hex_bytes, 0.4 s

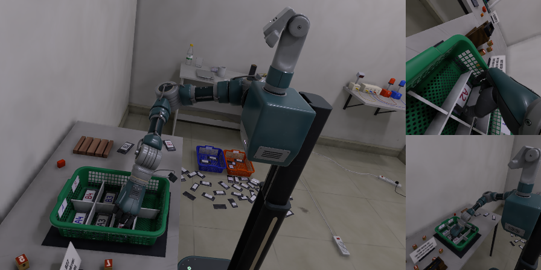R -107 735 649, -31 95 4, 5 6 -100, 40, tips 16 9 125, 15 85 125, 6 44 69, -10 41 61, -21 40 56. Base. Camera 784, 10 49 87, 98 -21 0

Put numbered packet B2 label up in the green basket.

70E73557D81280282A8657FE7C78007FE82D7FA80080084E8018008447FC7F3833800800800
